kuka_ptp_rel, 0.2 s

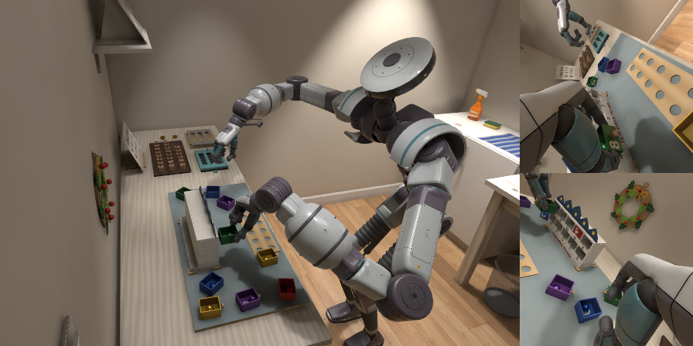R joints 95 81 -67 122 77 -46 13, 659 -330 152, 12 7 -99, 85 50 14, 18, tips 24 32 133, 25 85 135, 9 55 92. L joints 78 43 -39 114 72 -73 -46, 724 114 135, 44 1 -90, -2 100 0, 27, tips 22 -26 153, 23 -89 155, 8 -56 78. Torso joints 385. Base. Camera 972 1013 909, -29 -81 -51, -95 31 5

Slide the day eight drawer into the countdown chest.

R: GRIP(17.7)
L: PTP_REL {A1 0.38, A2 -0.30, A3 -0.05, A4 -0.84, A5 0.58, A6 -0.12, A7 -0.98}
L: GRIP(11.6)
